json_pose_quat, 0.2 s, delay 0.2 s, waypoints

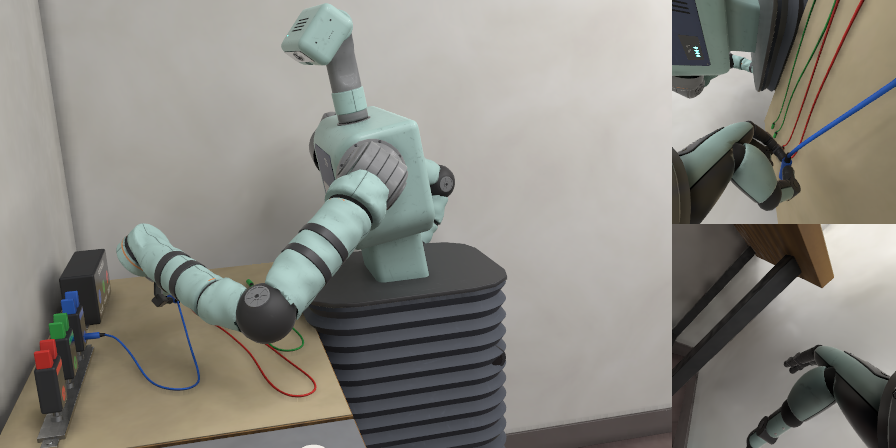R 64 -336 622, 31 -27 -91, 70 -58 42, 81, tips 13 -10 103, 18 89 104, 3 90 105. L 444 47 870, 33 -50 -80, 83 56 -1, 2, tips 14 -28 90, 15 -48 91, 6 -37 53. Base. Camera 346 1390 1358, -17 -95 -26, -98 19 -5
{"right": {"position": [0.064, -0.336, 0.622], "rotation": [0.194, 0.885, 0.413, 0.087], "gripper": 0.081, "thumb": [0.013, -0.010, 0.103], "index": [0.018, 0.089, 0.104], "middle": [0.003, 0.090, 0.105]}, "left": {"position": [0.444, 0.047, 0.870], "rotation": [0.276, 0.446, 0.838, -0.152], "gripper": 0.002, "thumb": [0.014, -0.028, 0.090], "index": [0.015, -0.048, 0.091], "middle": [0.006, -0.037, 0.053]}, "base": [0.000, 0.000, 0.000]}

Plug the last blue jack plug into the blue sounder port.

{"right": {"position": [0.063, -0.336, 0.622], "rotation": [0.198, 0.886, 0.410, 0.091]}, "left": {"position": [0.478, 0.005, 0.882], "rotation": [0.292, 0.315, 0.897, -0.109], "gripper": 0.000, "thumb": [0.016, -0.038, 0.086], "index": [0.017, -0.039, 0.086]}, "base": [0.001, 0.000, 0.000]}
